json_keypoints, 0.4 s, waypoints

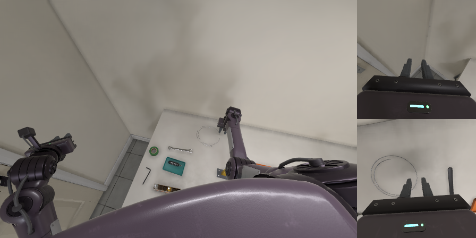R 484 -436 69, 0 1 -100, -53 -85 -1, 26. L 477 368 386, 81 23 -54, 20 -97 -12, 26. Base. Camera 125 -19 846, 57 -15 -81, -26 -97 0
{"right": {"points": [483.1, -436.8, 189.1, 495.8, -416.4, 69.3, 471.3, -455.6, 68.9]}, "left": {"points": [379.5, 340.8, 450.8, 481.3, 345.9, 383.4, 472.3, 390.6, 388.8]}, "base": [0.0, 0.0, 0.000]}

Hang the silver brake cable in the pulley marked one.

{"right": {"points": [479.7, -432.8, 152.1, 489.6, -415.6, 32.1, 469.5, -450.5, 32.2]}, "left": {"points": [379.6, 340.7, 450.8, 481.4, 345.8, 383.4, 472.4, 390.5, 388.8]}}
